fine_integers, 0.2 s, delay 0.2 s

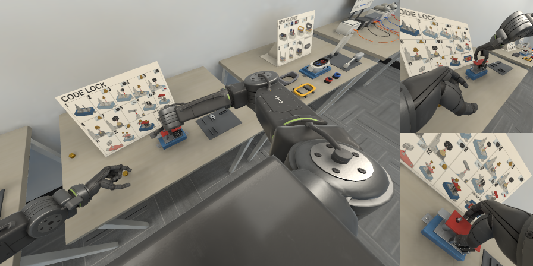R 513 -108 93, 0 -6 -100, 100 1 0, 32, tips 13 16 104, 19 61 105, 5 62 105, -8 35 47, -18 35 43. L 374 103 123, -26 -72 -64, -94 34 0, 25, tips 13 -14 104, 13 -66 106, 5 -36 62, -9 -34 56, -18 -33 50. Base. Camera 115 -36 619, 48 -29 -83, -52 -86 0
51302,-10772,9292,21794,22066,-687,3244,1265,1641,10427,1931,6139,10496,504,6151,10533,-820,3504,4723,-1828,3462,4294,37414,10320,12337,13494,-19250,6301,2472,1252,-1359,10440,1289,-6562,10572,513,-3618,6199,-863,-3354,5555,-1811,-3316,4984,0,0,0

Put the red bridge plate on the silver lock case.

51233,-10882,8594,21876,21959,-837,1801,1475,3927,9761,1931,4939,10297,450,5003,10185,-823,3561,4713,-1802,3464,4291,37435,10334,12328,13491,-19253,6310,2487,1256,-1322,10440,1291,-6566,10570,514,-3619,6208,-869,-3358,5499,-1792,-3316,4974,-1,8,0
